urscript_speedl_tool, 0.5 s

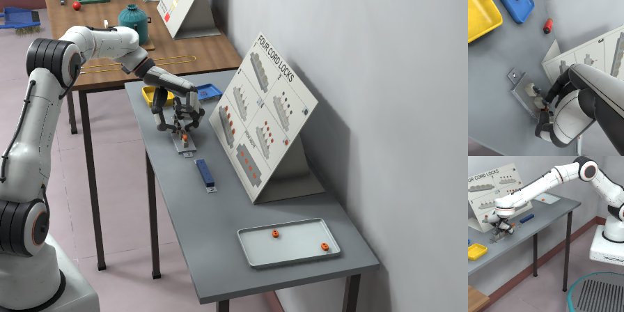R -131 1060 1743, 14 84 -53, 96 1 27, 8, tips 24 44 155, 25 87 157, 9 62 99, -14 59 87, -31 57 79. Base. Camera 1077, 1 55 84, 100 -1 0

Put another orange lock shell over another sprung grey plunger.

speedl(in_tool([0.003, -0.001, 0.005, 0.10, 0.79, -0.05]), a=5)
rq_move(242)
set_thumb([0.000, 0.002, 0.000])
set_index([0.000, 0.000, 0.000])
set_middle([-0.001, -0.001, 0.008])
set_ring([0.000, -0.001, 0.007])
set_little([0.002, -0.003, 0.009])
set_base([0.000, 0.000, 0.000])
